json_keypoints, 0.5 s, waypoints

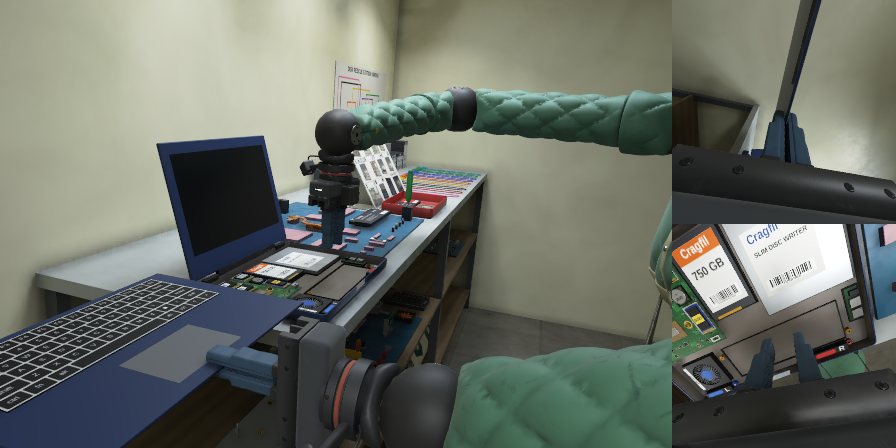R 747 100 79, 0 0 -100, -19 -98 0, 24. L 654 613 88, 100 0 0, 0 0 100, 3. Base. Camera 392 999 343, 35 -91 -23, -93 -37 6
{"right": {"points": [746.5, 99.7, 199.2, 750.8, 121.2, 79.2, 742.3, 78.2, 79.2]}, "left": {"points": [533.5, 613.3, 88.9, 653.6, 613.4, 99.8, 653.5, 613.3, 77.2]}, "base": [0.0, 0.0, 0.000]}

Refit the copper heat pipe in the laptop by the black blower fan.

{"right": {"points": [790.2, -94.0, 201.3, 797.3, -77.9, 81.2, 782.2, -110.4, 81.3]}, "left": {"points": [533.9, 612.7, 88.9, 653.8, 612.8, 99.7, 653.9, 612.8, 79.7]}}
